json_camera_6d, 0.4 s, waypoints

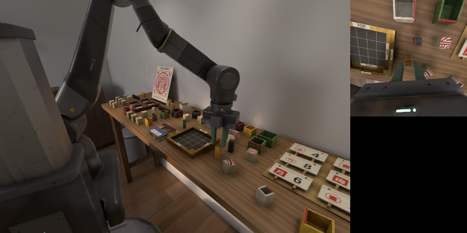R 156 90 581, 5 91 41, 81 20 -55, 27. Base. Camera 396, -6 -91 -41
{"arm": {"position": [0.156, 0.090, 0.581], "rotation": [0.586, -0.358, 0.727, 0.808, 0.201, -0.554], "gripper": 0.027}, "base": [0.000, 0.000, 0.000]}

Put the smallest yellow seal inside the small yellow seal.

{"arm": {"position": [0.157, 0.104, 0.587], "rotation": [0.588, -0.359, 0.725, 0.807, 0.200, -0.555], "gripper": 0.027}, "base": [0.000, 0.000, 0.000]}
